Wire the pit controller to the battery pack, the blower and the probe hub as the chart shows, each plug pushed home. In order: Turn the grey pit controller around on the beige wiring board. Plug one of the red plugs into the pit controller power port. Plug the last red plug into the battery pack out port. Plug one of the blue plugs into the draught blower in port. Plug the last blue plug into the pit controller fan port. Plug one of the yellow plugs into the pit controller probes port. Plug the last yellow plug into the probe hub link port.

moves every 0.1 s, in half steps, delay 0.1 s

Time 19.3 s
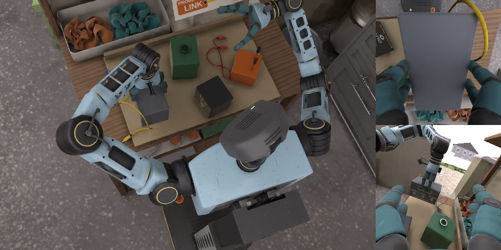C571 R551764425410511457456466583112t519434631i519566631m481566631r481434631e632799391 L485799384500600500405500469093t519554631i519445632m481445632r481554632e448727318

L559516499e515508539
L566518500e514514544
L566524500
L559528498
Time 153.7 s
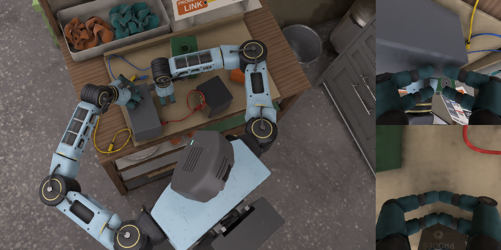C571 R500843399506600503532501405000t519495610i519506610m481506606r481493606e571774403 L472819391548577542434500575012t519514609i519486609m481486609r481514609e425786294

hold
R499498498
hold
hold
R501468497t500504496i500493494m500500499r500500499 L503472492
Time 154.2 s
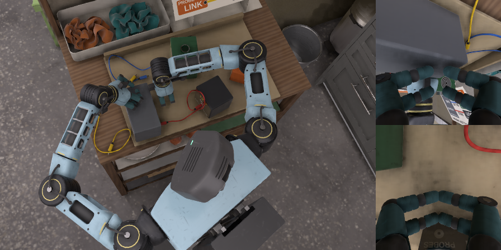C571 R499843399506600503532501405000t519495610i519506610m481506606r481493606e571774403 L472819390549577542434500575012t519514609i519486609m481486609r481514609e425786294

R501438497t500496498i500501497m500505501r500495501 L505448482
R501408497t500488499i500510499m500511502r500489502 L510438449
R498394496t500487500i500514500m500512503r500488503 L515446416
R497388497497488499500t500489501i500512501 L518460404
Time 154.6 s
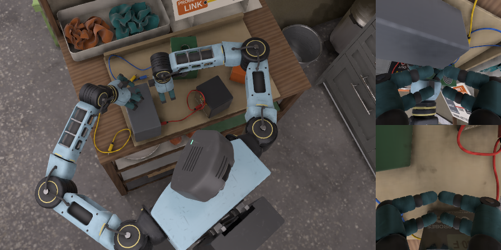C571 R499833399506600503532501405005t519488608i519510608m481512607r481487607e572771403 L473811386548577543434500575012t519514609i519486609m481486609r481514609e423783292

R491390500497472499500e491458500 L517470416
R483418506495442502500e487468499 L511482447
R475450513492416506500e482482499
R472480515490396507500m500501500e482494499
